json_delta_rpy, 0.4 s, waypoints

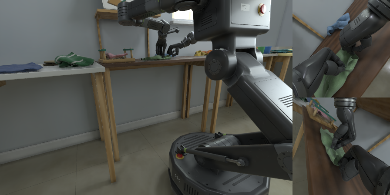R 545 -35 792, 24 29 -93, 59 71 38, 0, tips 21 44 80, 17 48 125, 6 44 74, -10 40 66, -22 39 60. L 538 32 808, 0 0 -100, -93 37 0, 0, tips 12 -39 125, 19 -49 125, 3 -49 126, -13 -47 121, -27 -49 109. Base. Camera -452 625 848, 87 -38 -32, -41 -91 -3

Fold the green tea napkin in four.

{"right": {"position": {"x": 0.2, "y": 0.1, "z": -1.6}, "rotation": {"roll": 0.0, "pitch": 0.1, "yaw": 0.0}, "thumb": {"thumb_x": 0.0, "thumb_y": 0.1, "thumb_z": 0.0}, "index": {"index_x": -0.7, "index_y": 1.4, "index_z": 0.4}, "middle": {"middle_x": 0.0, "middle_y": 0.0, "middle_z": -0.1}, "ring": {"ring_x": 0.0, "ring_y": 0.0, "ring_z": -0.1}, "little": {"little_x": 0.3, "little_y": -0.3, "little_z": 0.6}}, "left": {"position": {"x": -3.9, "y": 3.1, "z": 19.5}, "rotation": {"roll": -1.3, "pitch": -4.0, "yaw": 0.1}, "thumb": {"thumb_x": 5.5, "thumb_y": -25.5, "thumb_z": -10.6}, "index": {"index_x": 1.0, "index_y": 12.9, "index_z": -5.4}, "middle": {"middle_x": 1.4, "middle_y": 8.9, "middle_z": -4.4}, "ring": {"ring_x": 0.0, "ring_y": 0.2, "ring_z": -0.1}, "little": {"little_x": 0.1, "little_y": 0.0, "little_z": 0.0}}, "base": {"forward": 0.2, "left": 0.6, "turn_left": 0.0}}
